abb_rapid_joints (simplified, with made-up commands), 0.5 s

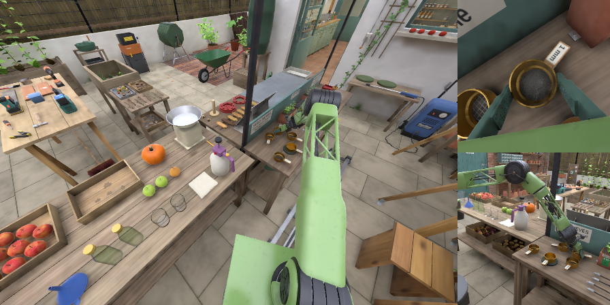R joints 4 72 68 63 28 80, 1162 28 29, 43 39 -81, 67 -74 0, 81. Torso joints 815. Camera 17 214 915, 65 16 -74, 24 -97 0
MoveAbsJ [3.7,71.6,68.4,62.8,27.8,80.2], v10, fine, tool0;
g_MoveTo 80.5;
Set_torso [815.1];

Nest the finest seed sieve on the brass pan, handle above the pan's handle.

MoveAbsJ [2.1,65.3,79.0,75.2,13.3,85.4], v150, fine, tool0;
g_MoveTo 68.0;
